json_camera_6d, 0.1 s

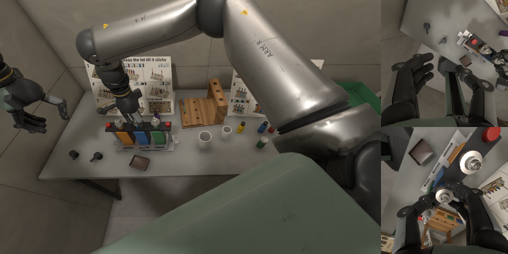R -220 -27 610, 1 57 82, -67 -61 43, 35, tips 0 -27 145, 23 8 146, 0 25 146, -23 14 147. L -424 -22 460, 0 57 82, 87 -41 28, 44, tips 0 32 145, 23 -30 147, 0 -30 147, -23 -30 147. Base. Head -26 55. Camera 667, 0 -57 -82
{"right": {"position": [-0.220, -0.027, 0.610], "rotation": [-0.744, 0.551, -0.378, -0.668, -0.608, 0.429], "gripper": 0.035, "thumb": [0.000, -0.027, 0.145], "index": [0.023, 0.008, 0.146], "middle": [0.000, 0.025, 0.146], "ring": [-0.023, 0.014, 0.147]}, "left": {"position": [-0.424, -0.022, 0.460], "rotation": [-0.495, -0.716, 0.493, 0.869, -0.407, 0.280], "gripper": 0.044, "thumb": [0.000, 0.032, 0.145], "index": [0.023, -0.030, 0.147], "middle": [0.000, -0.030, 0.147], "ring": [-0.023, -0.030, 0.147]}, "base": [0.000, 0.000, 0.000], "head": [-0.446, 0.959]}

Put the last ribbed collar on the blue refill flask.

{"right": {"position": [-0.220, -0.026, 0.609], "rotation": [-0.896, 0.368, -0.250, -0.445, -0.732, 0.517], "gripper": 0.032, "thumb": [0.000, -0.025, 0.144], "index": [0.023, 0.008, 0.146], "middle": [0.000, 0.024, 0.146], "ring": [-0.023, 0.013, 0.147]}, "left": {"position": [-0.424, -0.022, 0.460], "rotation": [-0.495, -0.716, 0.493, 0.869, -0.407, 0.281], "gripper": 0.044, "thumb": [0.000, 0.031, 0.145], "index": [0.023, -0.030, 0.147], "middle": [0.000, -0.031, 0.147], "ring": [-0.023, -0.029, 0.147]}, "base": [0.000, 0.000, 0.000], "head": [-0.445, 0.959]}
